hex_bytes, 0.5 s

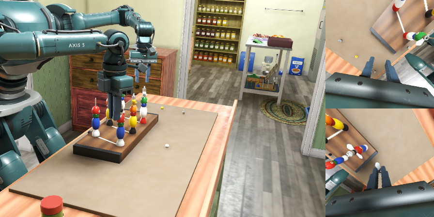R -119 326 854, 1 100 0, 68 0 -73, 10. L -67 332 1310, 0 100 -1, -97 0 -23, 32. Base. Camera 508, 2 33 94, 100 -6 0

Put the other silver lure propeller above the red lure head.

8B53205FE8077F3481FF760C5419BF8047EC378B51800800800
